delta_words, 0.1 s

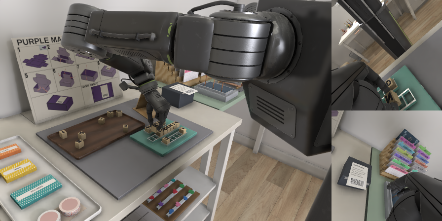R 252 225 964, 0 100 0, -37 0 93, 81, tips 13 -10 103, 18 89 104, 3 90 105, -11 90 102, -24 88 86. L 1 404 718, -2 100 1, -80 -2 60, 8, tips 13 -25 104, 13 -53 105, 6 -38 53, -8 -35 48, -18 -35 43. Base. Camera 1275, 4 43 90, 100 -9 0

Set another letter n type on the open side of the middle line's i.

R right 0 tipaway 0 L right 4 down 2 cw 2 tipright 1 close 8t501489497i502510496m500500500r500501501l500500500 B500500500
